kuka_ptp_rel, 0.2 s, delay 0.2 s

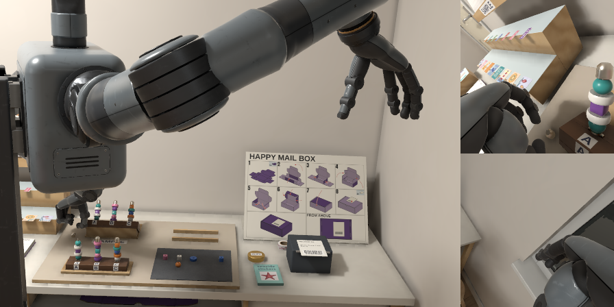R joints 7 106 18 101 -80 75 -162, 497 -346 607, 0 0 -100, 100 0 0, 96, tips 17 -13 122, 29 106 123, 6 107 125, -18 107 121. L joints -45 50 -9 105 18 -80 150, 117 560 50, 2 -1 -100, 69 -72 2, 10, tips 18 -28 108, 26 -65 109, 6 -44 75, -13 -40 67. Torso joints 832. Base. Camera -92 -1062 782, 40 87 -28, 91 -40 5

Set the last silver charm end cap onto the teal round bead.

R: PTP_REL {A1 0.02, A2 0.12, A3 -0.05, A4 0.02, A5 0.08, A6 -0.06, A7 0.04}
L: PTP_REL {A1 0.30, A2 0.02, A3 -0.09, A4 -0.36, A5 0.27, A6 -0.07, A7 -0.23}
